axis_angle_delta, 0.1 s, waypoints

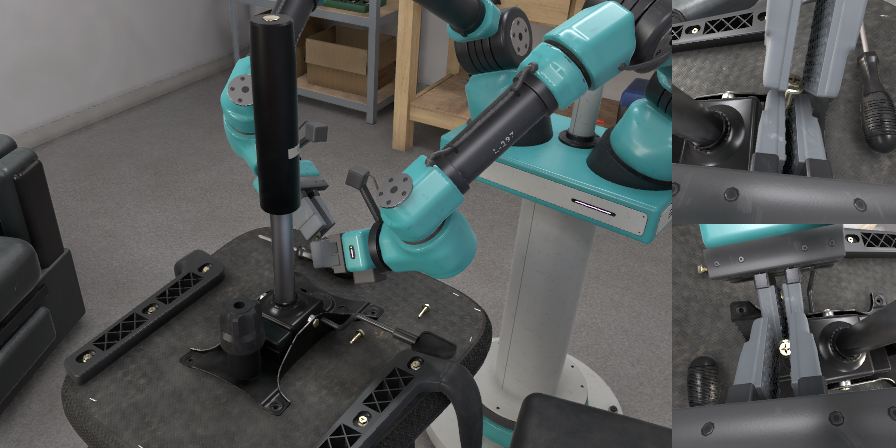R 720 -65 926, 14 84 -52, 94 6 35, 12. L 731 -44 892, 20 -88 -42, -94 -6 -34, 4. Camera 1319 519 1450, -63 -57 -53, -67 74 0

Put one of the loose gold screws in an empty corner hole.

right position: -0.1 -1.4 2.0; rotation: -0.42 -0.90 -0.08 0.2; gripper: 0.8
left position: -0.1 1.6 -0.2; rotation: 0.46 -0.70 -0.55 3.6; gripper: 1.8
